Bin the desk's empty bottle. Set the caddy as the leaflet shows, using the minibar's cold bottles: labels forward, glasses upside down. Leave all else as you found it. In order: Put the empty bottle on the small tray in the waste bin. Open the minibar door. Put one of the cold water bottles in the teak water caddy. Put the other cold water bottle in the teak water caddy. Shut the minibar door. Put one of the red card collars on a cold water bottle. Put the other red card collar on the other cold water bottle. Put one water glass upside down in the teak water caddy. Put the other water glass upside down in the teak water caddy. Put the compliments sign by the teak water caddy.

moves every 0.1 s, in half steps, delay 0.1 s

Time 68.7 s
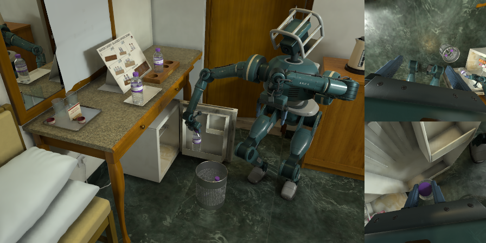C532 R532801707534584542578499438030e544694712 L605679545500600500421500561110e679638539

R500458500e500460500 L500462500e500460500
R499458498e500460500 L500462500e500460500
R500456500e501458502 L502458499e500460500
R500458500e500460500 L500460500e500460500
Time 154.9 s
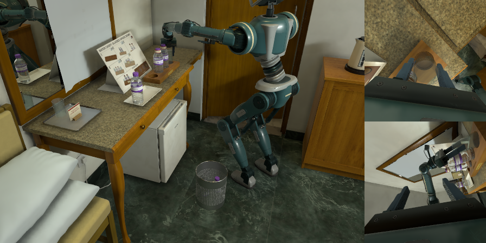C532 R534647792411473462484594469085e656675800 L477684777497599516599500517057e512616702

L500510500
L501510502
L501512502
L500512500
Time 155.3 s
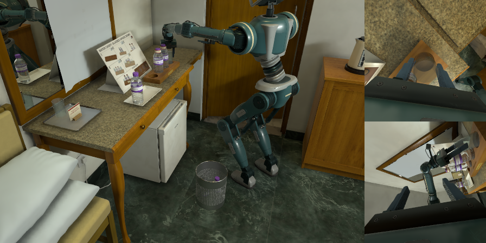C532 R534647792411473462484594469085e656675800 L477686777497599516599500517057e512617703

L499510498
L500510500
L500510500
L500510500
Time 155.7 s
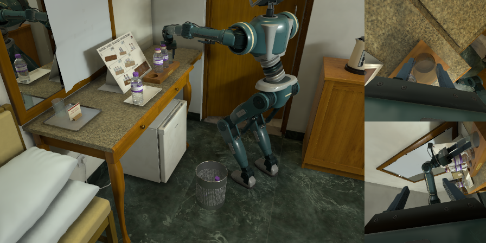C532 R534647792411473462484594469085e656675800 L477688777497599517599500517057e512618703

L500500500
hold
hold
hold
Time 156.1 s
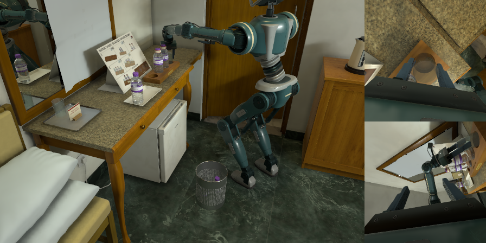C532 R534647792411473462484594469085e656675800 L477688777497599516599500517057e512618703

hold
hold
L502500499500500500513
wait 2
L499500498
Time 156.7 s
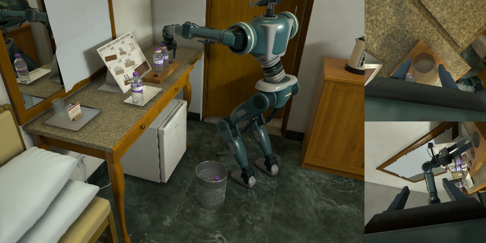C532 R534647792411473462484594469085e656675800 L477688777497599516599500517070e512618703

hold
hold
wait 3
L499500503
hold
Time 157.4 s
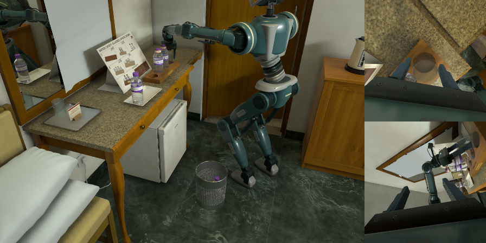C532 R534647792411473462484594469085e656675800 L477688777497599516599500517070e512618702

hold
hold
R508500490 L500488500
R517500479 L500470500
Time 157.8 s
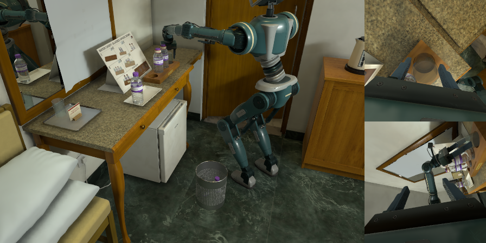C532 R534647792411473462484594469085e656675800 L477688777497599516599500517070e512619703

R535500458 L500444500
R549500440 L504426502
R557500430 L523418516506498501500
R555500434 L544420531511494502500e501454487
